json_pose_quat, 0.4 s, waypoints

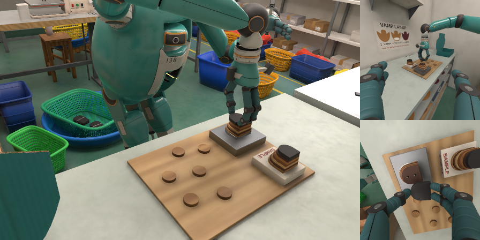R 536 -265 113, 2 1 -100, 87 -48 2, 38, tips 0 -26 145, 12 28 146, -12 30 146. L 435 124 233, 33 -94 -7, -94 -33 -4, 126, tips 0 75 145, 12 -74 147, -12 -74 147. Base. Camera 781 -884 482, -48 70 -52, 81 59 5
{"right": {"position": [0.536, -0.265, 0.113], "rotation": [0.002, 0.861, 0.508, 0.012], "gripper": 0.038, "thumb": [0.000, -0.026, 0.145], "index": [0.012, 0.028, 0.146], "middle": [-0.012, 0.030, 0.146]}, "left": {"position": [0.435, 0.124, 0.233], "rotation": [0.383, 0.587, -0.436, 0.564], "gripper": 0.126, "thumb": [0.000, 0.075, 0.145], "index": [0.012, -0.074, 0.147], "middle": [-0.012, -0.074, 0.147]}, "base": [0.000, 0.000, 0.000]}

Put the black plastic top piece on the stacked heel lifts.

{"right": {"position": [0.533, -0.229, 0.108], "rotation": [-0.002, 0.816, 0.578, 0.014], "gripper": 0.024, "thumb": [0.000, -0.020, 0.144], "index": [0.012, 0.022, 0.145], "middle": [-0.012, 0.027, 0.146]}}
